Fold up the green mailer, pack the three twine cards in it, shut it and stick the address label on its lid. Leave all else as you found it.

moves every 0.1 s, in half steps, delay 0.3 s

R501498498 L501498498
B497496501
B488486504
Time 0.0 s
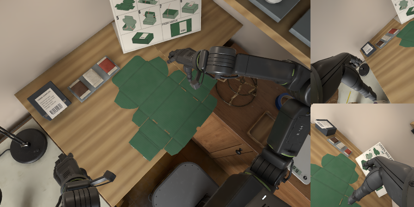C572 R530669332500600500430500572080t513490603i518589604m503590605r489590602l476588586e621640306 L453670250500600500570500428081t513510603i518411604m503410605r489410602l476412586e483637159

B477474507
B470466510
B469464510
B473469509
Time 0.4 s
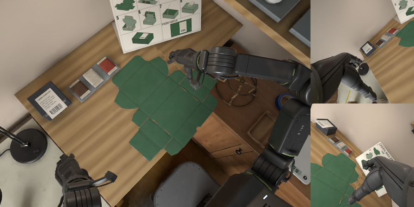C572 R532669331501600500430501571080t513490603i518589604m503590605r489590602l476588586e623640306 L455671250501600500570499429081t513510603i518411604m503410605r489410602l476412586e486637159

B482480505
hold
hold
hold
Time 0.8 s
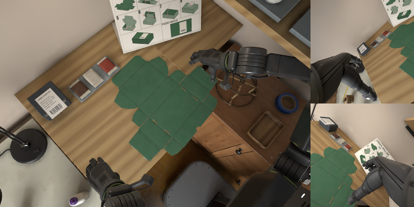C572 R552668332499600500428500569080t513490603i518589604m503590605r489590602l476588586e640640308 L478669248499600500572500431081t513510603i518411604m503410605r489410602l476412586e508637158

hold
L514494499
hold
hold
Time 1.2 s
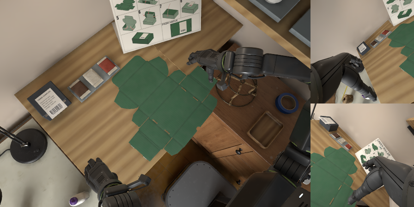C572 R548669331501600500428501569080t513490603i518589604m503590605r489590602l476588586e640640308 L474671247501600500572500431081t513510603i518411604m503410605r489410602l476412586e508637158

hold
hold
hold
hold
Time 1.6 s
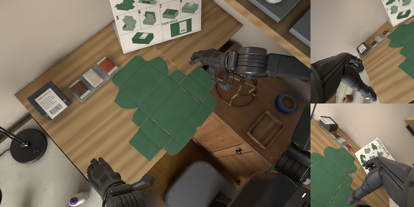C572 R550669331500600500428500569080t513490603i518589604m503590605r489590602l476588586e641640308 L476670247500600500572500431081t513510603i518411604m503410605r489410602l476412586e508637157

hold
hold
L498498496
L491494482503498500500
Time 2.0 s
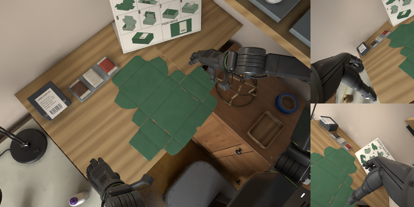C572 R550669331500600500428500569080t513490603i518589604m503590605r489590602l476588586e641640308 L476670247500600500572500431081t513510603i518411604m503410605r489410602l476412586e508637157

L480486462506494500500
L466480437511492499500e504518449
L455476414515490497500e507528430
L449478394520488496500e507542414
L446486378523488491500e503562403
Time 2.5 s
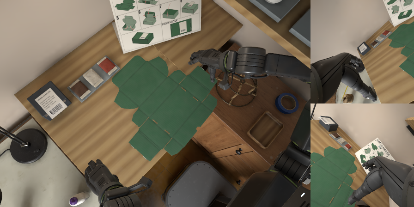C572 R550669331500600500428500569080t513490603i518589604m503590605r489590602l476588586e641640308 L473669244500600502573501432081t513510603i518411604m503410605r489410602l476412586e508639153

L446502372527492489500e500582398
L452520378533498486500e496606400
L462540394535504483500e490626413
L474558423537512481500e480646433
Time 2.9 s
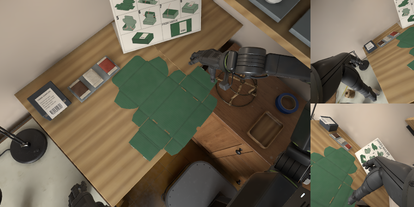C572 R550669331500600500428500569080t513490603i518589604m503590605r489590602l476588586e641641308 L465666229503599513577506437081t513510603i518411604m503410605r489410602l476412586e509645141

L484574463540522481500e467660464
L495586512540530481500e452662498
Re498500499 L504596564537538481500e442658537
L516600614527542484500e431640578
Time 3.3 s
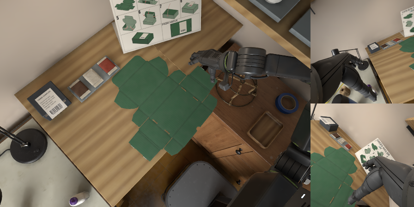C572 R550669331500600500428500569080t513490603i518589604m503590605r489590602l476588586e641640308 L458673209514592536577513438081t513510603i518411604m503410605r489410602l476412586e506673123

L534596658519544487500e427616611
L555586688508544494500e427584635
L578572705502544501500e434548649
L602556707495546512500e444518652
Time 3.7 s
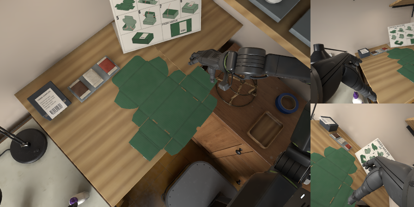C572 R549669331500600500428500569080t513490603i518589604m503590605r489590602l476588586e641640308 L457687218531581549566519427081t513510603i518411604m503410605r489410602l476412586e498694128

L620540699489546522500e455488656
L633530681487546531500e466462655
L635524659483544538500e480444648
L629524633484540544500e491430637
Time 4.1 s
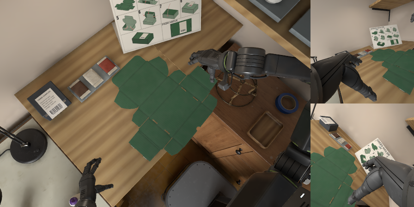C572 R549669331500600500428500569080t513490603i518589604m503590605r489590602l476588586e641640308 L469701251545580540544520412081t513510603i518411604m503410605r489410602l476412586e487705152

L615522608484534547500e506426620
L596522584484530547500e513424605
L578518563485524545500e518424586
L558518546489520541500e520434566
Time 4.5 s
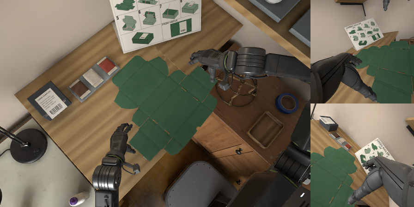C572 R550669331500600500428500569080t513490603i518589604m503590605r489590602l476588586e641640308 L492706280536591520514516402081t513510603i518411604m503410605r489410602l476412586e482697179

L541514532491514535500e520446554
L526510522494510526500e516464537
L517504511496506517500e512476526
Le507486514
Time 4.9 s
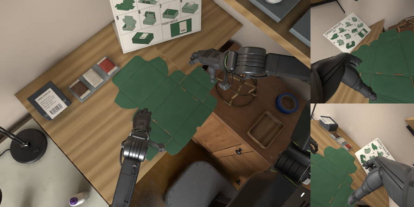C572 R550669331500600500428500569080t513490603i518589604m503590605r489590602l476588586e641640308 L506711294509599506493507401081t513510603i518411604m503410605r489410602l476412586e485682197

hold
L501500498
hold
hold
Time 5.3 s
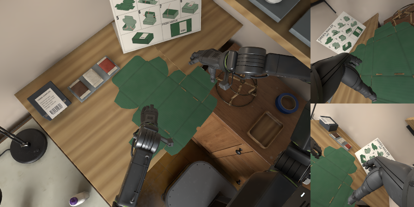C572 R550669331500600500428500569080t513490603i518589604m503590605r489590602l476588586e641640308 L509712296499600504489503401081t513510603i518411604m503410605r489410602l476412586e487678200

hold
hold
L501498496
L502496494
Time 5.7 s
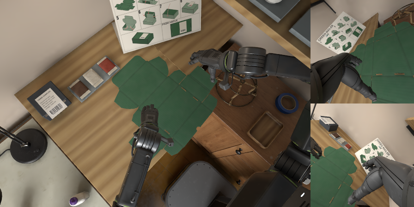C572 R550669331500600500428500569080t513490603i518589604m503590605r489590602l476588586e641640308 L509712296499600504489504401081t513510603i518411604m503410605r489410602l476412586e487678200

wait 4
R500500494499500502500
R493502486492500506500
R482504472478500513500
R469506456465502523500e497510510
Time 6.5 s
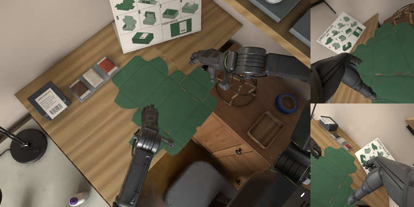C572 R550669331500600500428500569080t513490603i518589604m503590605r489590602l476588586e641640308 L509712296499600504489504401081t513510603i518411604m503410605r489410602l476412586e487678199

R458504438447504531500e497512510
R450496423432508540500e500516513
R444484411414514545500e500522518
R441464405396520548500e500526521
